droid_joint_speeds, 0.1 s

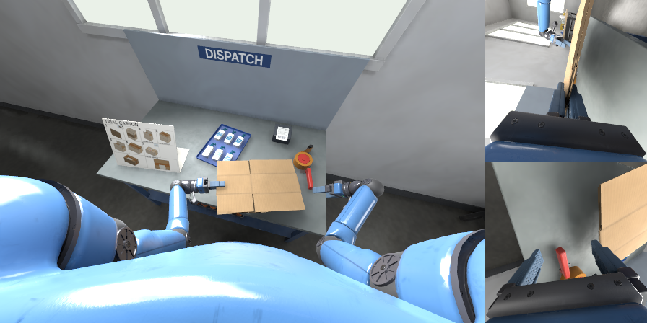R joints 38 10 85 32 -104 -33, 452 -366 109, 19 50 -84, -6 86 50, 94. L joints 26 3 67 82 -103 -23, 429 146 135, 19 -98 -5, 1 6 -100, 11. Torso joints 749. Base. Camera 99 7 901, 53 6 -85, 11 -99 0

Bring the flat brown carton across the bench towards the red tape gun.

[0.01, -0.01, 0.02, 0.00, -0.01, 0.00, 0.00, -0.06, 0.08, -0.19, -0.08, -0.09, -0.13, 1.00, 0.000, 0.000, 0.000, 0.00]
